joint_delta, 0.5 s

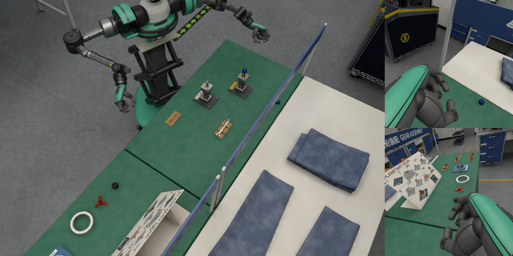R joints 96 95 -90 120 41 -58 127, 533 -441 272, 69 27 -67, 35 -94 -1, 6, tips 17 32 106, 18 62 108, 7 43 74, -9 40 66, -22 39 59. L joints 1 62 20 121 32 -72 104, 526 450 271, 69 -26 -67, -35 -94 0, 7, tips 18 -31 107, 18 -63 108, 6 -43 74, -10 -41 66, -21 -39 60. Torso joints 270. Base. Camera 1486 -742 1574, -44 32 -84, 56 83 2

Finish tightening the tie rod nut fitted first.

R500500500499500501499500t500500500i500500500m500500500r500500500l500500499 L501501498500500500501501t500500500i500500500m500499500r500500499l500500500 B494538489
